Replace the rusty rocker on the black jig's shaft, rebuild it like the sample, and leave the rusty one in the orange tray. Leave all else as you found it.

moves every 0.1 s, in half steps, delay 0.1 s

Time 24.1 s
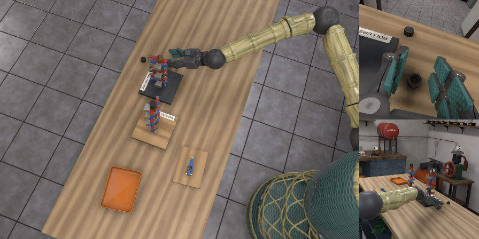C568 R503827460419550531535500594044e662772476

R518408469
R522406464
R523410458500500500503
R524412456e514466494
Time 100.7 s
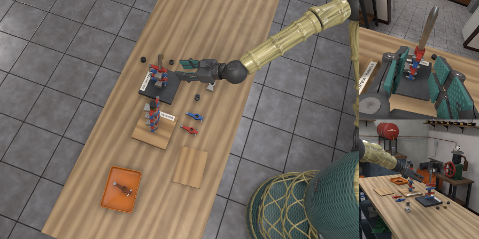C568 R516789420419550530535500594044e664719452

R547584481e502536528
R542586483e494540526
R542588483e490542524
R539586484e489542523
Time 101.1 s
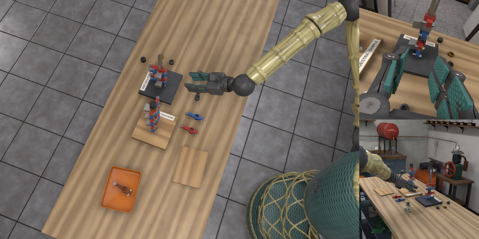C568 R526807416419550531535500594044e665727457

R531574486e486538520
R520554492e489530514
R511532496e492518507
R504514497e496508503
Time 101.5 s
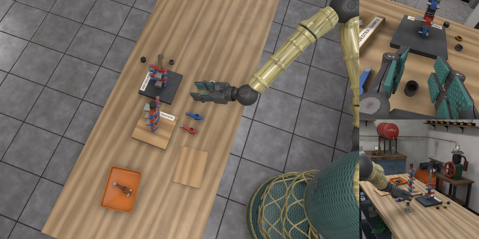C568 R532822414419550531535500593044e662735462

Re498502499
hold
hold
R503518499
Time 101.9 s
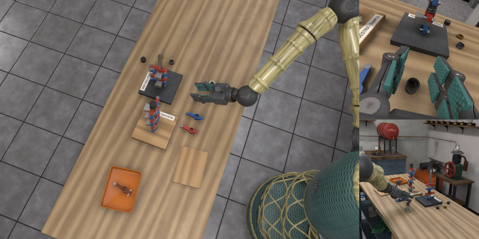C568 R532822414419550531535500594044e662736462

R503536499
R503540499
R501530498
R501516498
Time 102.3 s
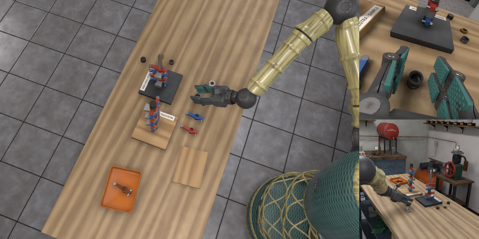C568 R533829414419550530535500594044e660739463

hold
R500500500
hold
R500500500501500498460
R500500500501500498460
R501498498500500500460
